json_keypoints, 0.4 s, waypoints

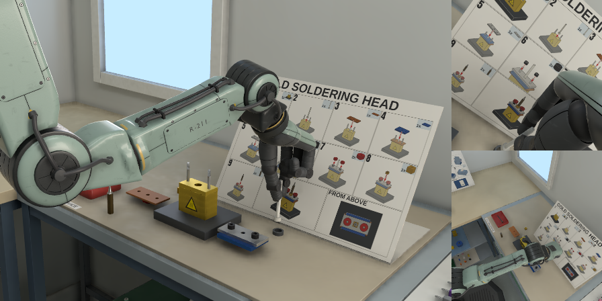R 643 0 951, 5 0 -100, 99 16 5, 0, tips 20 44 148, 23 65 151, 8 53 82, -13 49 74. Camera -101 -682 1360, 63 71 -32, 76 -65 4
{"arm": {"points": [636.0, -0.3, 1070.8, 632.7, -1.4, 950.4, 652.4, 1.9, 951.5], "thumb": [19.6, 44.2, 148.5], "index": [22.9, 65.0, 150.6], "middle": [8.2, 52.9, 82.2], "ring": [-13.3, 48.7, 73.7]}}

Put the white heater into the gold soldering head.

{"arm": {"points": [613.4, 31.9, 1151.5, 609.6, 30.8, 1031.1, 629.3, 34.1, 1032.1], "thumb": [20.4, 51.8, 146.1], "index": [23.5, 56.8, 147.9], "middle": [8.2, 52.9, 76.9], "ring": [-13.3, 50.0, 69.6]}}
